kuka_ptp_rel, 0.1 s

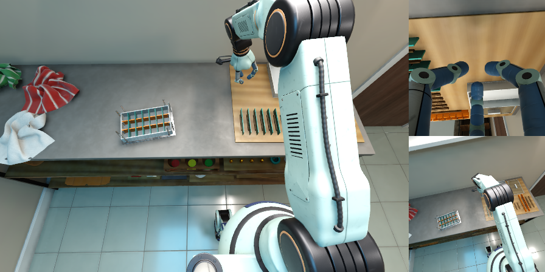R joints -8 50 73 -20 53 54, 615 26 115, 5 -25 -97, 83 -53 18, 26, tips 0 -21 146, 18 10 146, -18 11 146. Torso joints 308. Base. Camera 31 209 739, 43 -1 -90, -1 -100 0

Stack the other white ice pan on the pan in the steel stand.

PTP_REL {A1 0.91, A2 0.54, A3 -1.09, A4 -0.37, A5 0.22, A6 3.45}
GRIP(25.3)
